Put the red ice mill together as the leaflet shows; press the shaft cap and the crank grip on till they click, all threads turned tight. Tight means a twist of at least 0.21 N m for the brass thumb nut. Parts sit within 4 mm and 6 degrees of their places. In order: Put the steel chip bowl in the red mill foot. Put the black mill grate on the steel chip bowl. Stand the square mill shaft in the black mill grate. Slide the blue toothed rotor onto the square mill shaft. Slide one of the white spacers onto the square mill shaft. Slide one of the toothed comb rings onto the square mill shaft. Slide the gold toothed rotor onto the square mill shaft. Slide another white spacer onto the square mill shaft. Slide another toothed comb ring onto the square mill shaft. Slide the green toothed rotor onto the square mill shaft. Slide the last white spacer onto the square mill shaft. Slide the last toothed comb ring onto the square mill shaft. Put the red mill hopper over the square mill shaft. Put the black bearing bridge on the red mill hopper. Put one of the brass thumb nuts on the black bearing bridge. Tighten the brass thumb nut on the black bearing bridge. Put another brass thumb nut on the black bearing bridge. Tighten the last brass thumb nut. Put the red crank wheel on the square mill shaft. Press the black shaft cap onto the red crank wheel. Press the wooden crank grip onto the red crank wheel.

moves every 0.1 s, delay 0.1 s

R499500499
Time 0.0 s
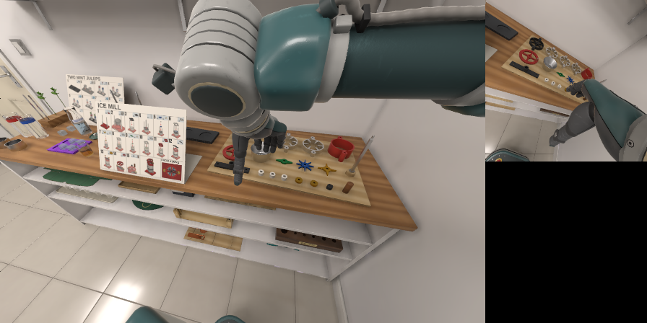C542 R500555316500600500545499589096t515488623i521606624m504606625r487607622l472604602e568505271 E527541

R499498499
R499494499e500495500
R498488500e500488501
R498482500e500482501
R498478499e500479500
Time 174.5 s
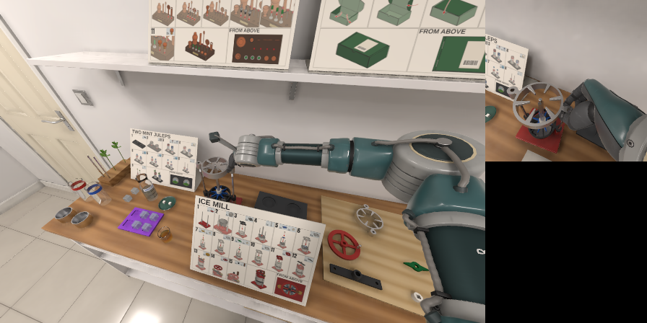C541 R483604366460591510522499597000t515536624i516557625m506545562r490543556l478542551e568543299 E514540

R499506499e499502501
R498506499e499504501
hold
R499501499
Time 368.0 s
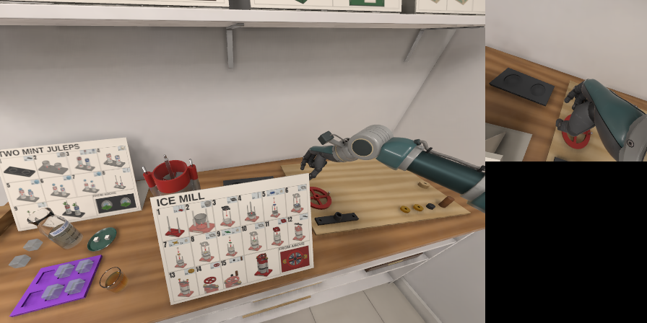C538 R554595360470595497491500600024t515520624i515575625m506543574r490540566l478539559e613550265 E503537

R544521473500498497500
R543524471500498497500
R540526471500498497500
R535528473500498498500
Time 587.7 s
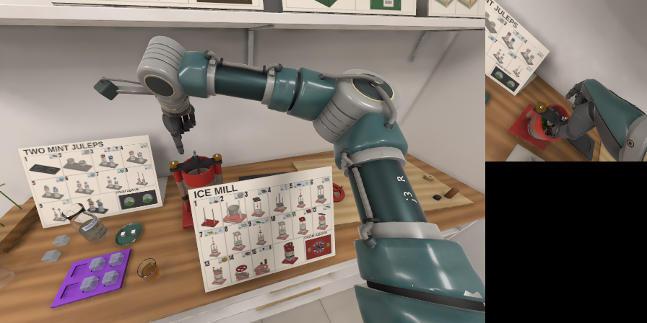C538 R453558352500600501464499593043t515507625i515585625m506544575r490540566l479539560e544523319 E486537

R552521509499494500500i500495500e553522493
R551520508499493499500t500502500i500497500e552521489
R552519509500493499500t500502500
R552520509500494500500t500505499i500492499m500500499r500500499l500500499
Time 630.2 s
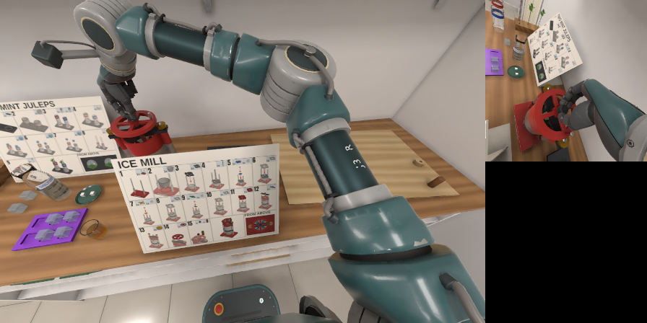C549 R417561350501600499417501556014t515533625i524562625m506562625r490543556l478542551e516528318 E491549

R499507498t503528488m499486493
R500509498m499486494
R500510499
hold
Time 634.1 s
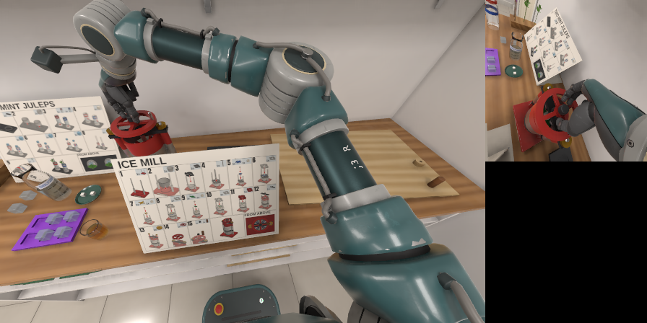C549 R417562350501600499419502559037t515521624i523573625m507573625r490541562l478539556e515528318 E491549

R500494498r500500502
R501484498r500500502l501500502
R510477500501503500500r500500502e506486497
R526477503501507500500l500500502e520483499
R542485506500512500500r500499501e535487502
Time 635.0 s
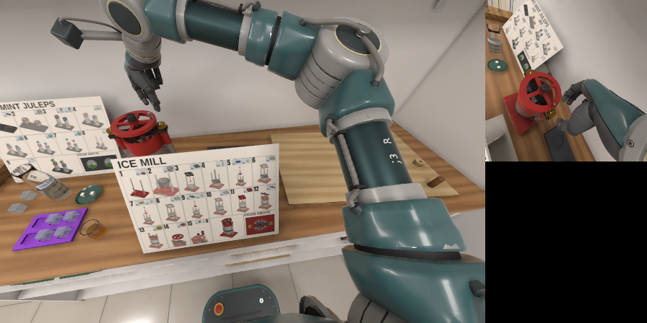C549 R437555354501600499433501575036t515522624i523572625m507573625r490540566l478539560e533521318 E491549

R555511508500516499500t501510498i500495499m500495499r500500498l501500498e544502496
R554510508500516499500t500496501i500501501m500500501r500500501l500500501e542503494
R554510508500516499500e541504492
R555511507500516499500m500502501l500500501e540504490
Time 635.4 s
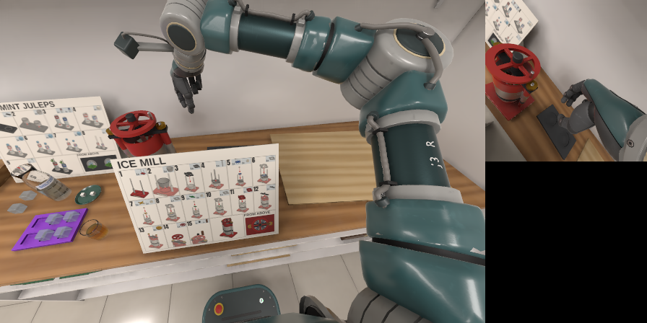C549 R460559358500600499452501588024t516529623i523568625m507569625r490540565l479539558e552522317 E491549

R555511506500516499500
R555510505500515499500
R554510505500515500500t500499500
R555511504500516500500e536508484
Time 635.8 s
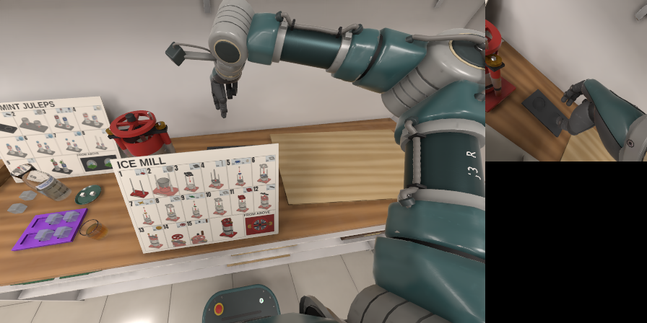C549 R483564361500600499473501596032t515524624i523571626m507570626r490540566l479539560e568524312 E491549

R555511503500516499500e535508482
R555510502500516499500e534508480
R555510501500515499500e533511479
R556509501500515499500e531511478
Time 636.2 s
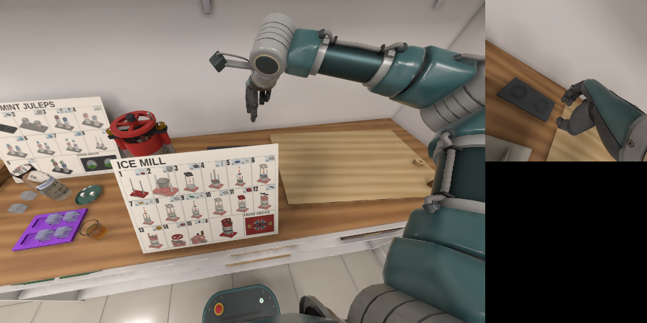C549 R506569363499600499495501600033t515523624i523571626m507570626r490540566l479539560e583528305 E491549

R555509500500515499500e530512477
R555510500500516500500e528514477
R555510499500516500500e526514476
R556510498500516499500e524512475
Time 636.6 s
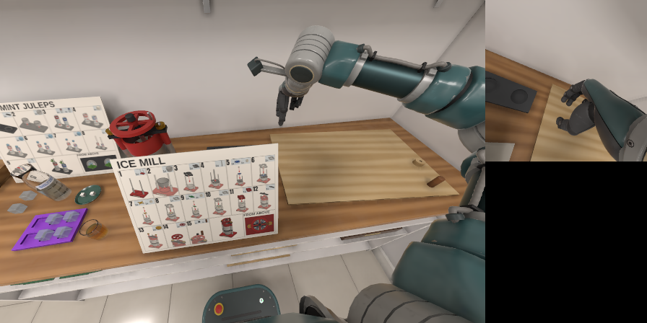C549 R528573363499600500517501599033t515523624i523571626m507570626r490540566l479539560e595533296 E491549

R555509497500515499500
R555510496500515499500
R555511496500516499500
R555510496500516499500
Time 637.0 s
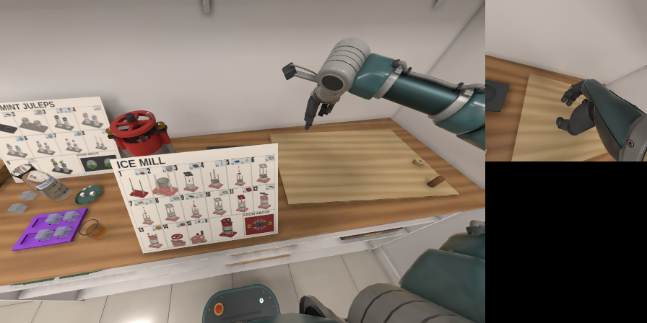C549 R552577363499600499538501592033t515523624i523571626m507570626r490540566l479539560e605538286 E491549

R555510495500516500500
R556510494500516500500
R555510492500515499500
R555509492500515499500
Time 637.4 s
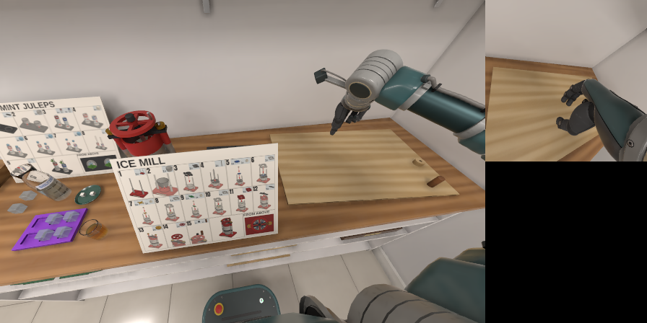C549 R575582361499600499558501581033t515523624i523571626m507570626r490540566l479539560e611544276 E491549

R555509491500516499500
R555510491500516499500
R554511491501516499500
R554511490501516500500
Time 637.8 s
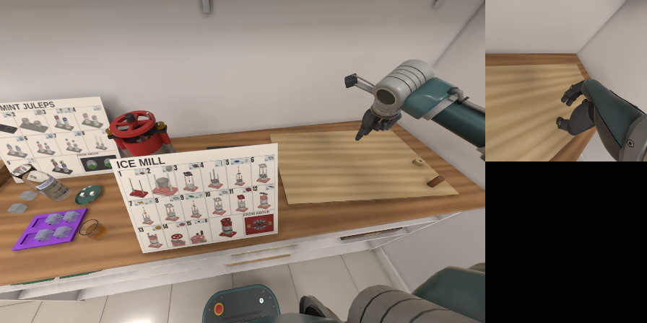C549 R598586358499600499575501567033t515523624i523571626m507570626r490540566l479539560e615549268 E491549

R554510489500517500500
R555510488500517499500
R554510488500517499500
R554511486500517499500
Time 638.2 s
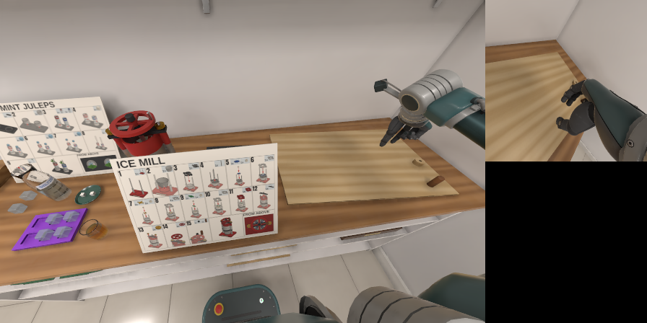C549 R620591355499600500588501547033t515523624i523571626m507570626r490540566l479539560e617551262 E491549

R553511486500517499500
R553511486500517499500
R553511485500517499500
R553511485501518499500
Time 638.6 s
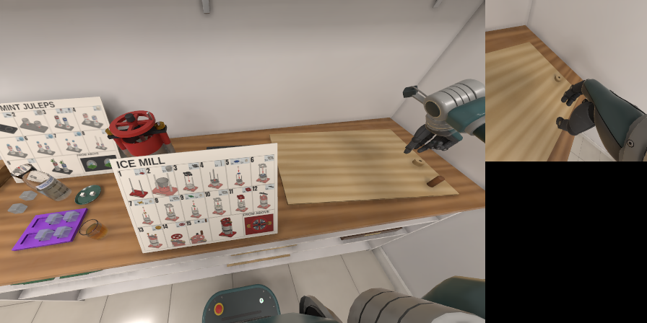C549 R643596350499600499597501525033t515523624i523571626m507570626r490540566l479539560e617552260 E491549

R553511484501518499500
R552511485500517499500
R550513485500517499500
R542518487500515499500
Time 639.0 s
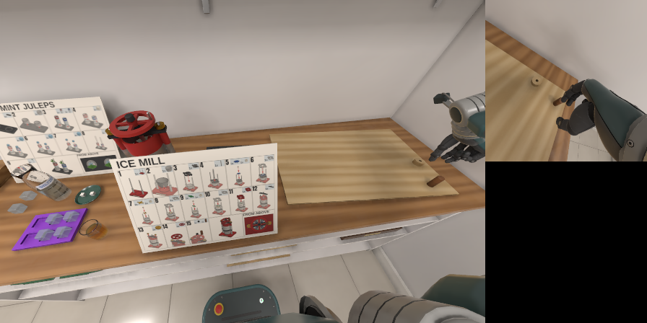C549 R665601344500600500600500500033t515523624i523571626m507570626r490540566l479539560e616552263 E491549

R530525490500511499500
R517527494500506499500
R507525497
R501517498
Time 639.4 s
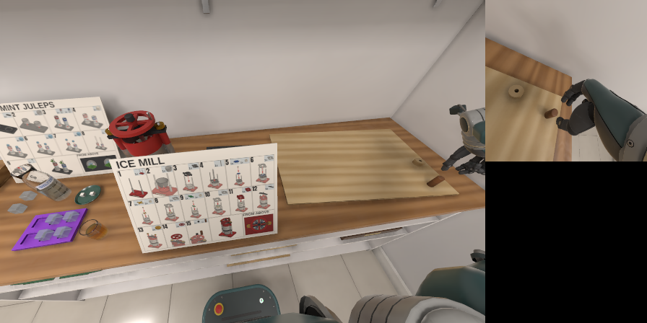C549 R679611340500600499599500484033t515523624i523571626m507570626r490540566l479539560e614553271 E491549

R498508499
hold
hold
R498499498
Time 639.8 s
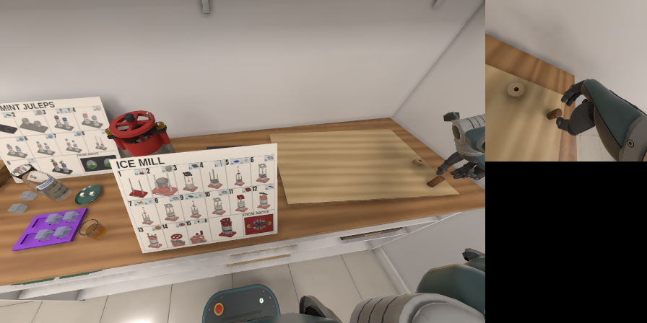C549 R680615340501600500599499483033t515523624i523571626m507570626r490540566l479539560e613554272 E491549

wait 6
R497498498
hold
hold
R498499499
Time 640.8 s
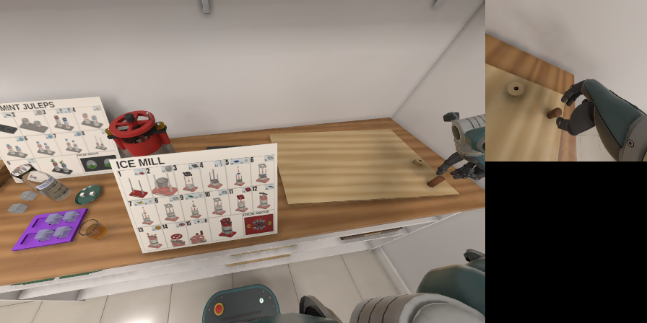C549 R680615340501600500599499483033t515523624i523571626m507570626r490540566l479539560e614554271 E491549

hold
R498502499
R498508498501500500500
R498513498
R498516498
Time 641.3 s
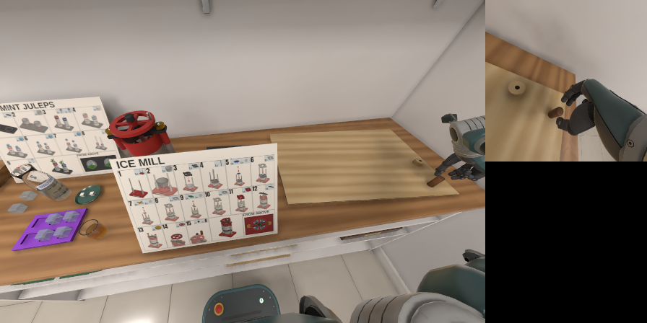C549 R680618340500600500599500483033t515523624i523571626m507570626r490540566l479539560e614555271 E491549

R498515499
R499513498
R499508498
hold
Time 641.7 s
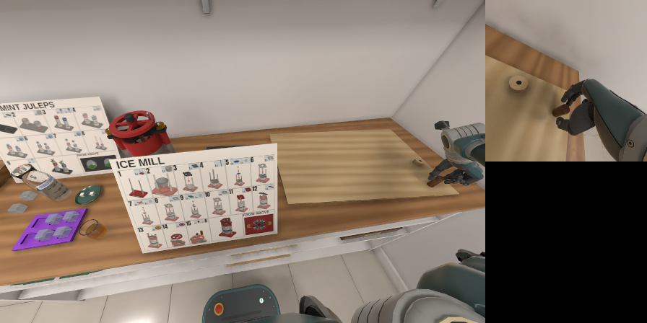C549 R680624340500600500599500483033t515523624i523571626m507570626r490540566l479539560e613556272 E491549

hold
Rt500502500i500496500m500497500
Rt500505500i500494500m500494500
Ri500494500
Rt500504500i500494500m500494500
